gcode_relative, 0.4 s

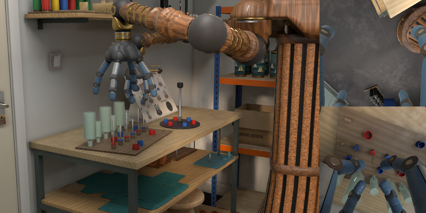R 636 -97 1010, 0 0 -100, 55 84 0, 51, tips 0 -35 179, 35 0 178, 0 36 179, -35 0 178. L 503 446 1135, 0 0 -100, 0 -100 0, 195, tips 0 110 179, 110 0 179, 0 -110 179, -110 0 179. Base. Camera -25 1847 1357, 27 -95 -18, -96 -27 0

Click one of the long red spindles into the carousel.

T1 G91 G1 X0.3 Y0.4 Z-11.1 A0.0 B0.0 C0.0 S42.4
T1 M100 (thumb) 0.0 4.1 0.2
T1 M100 (index) -4.1 -0.1 0.0
T1 M100 (middle) 0.1 -4.1 0.0
T1 M100 (ring) 3.9 -0.8 0.0
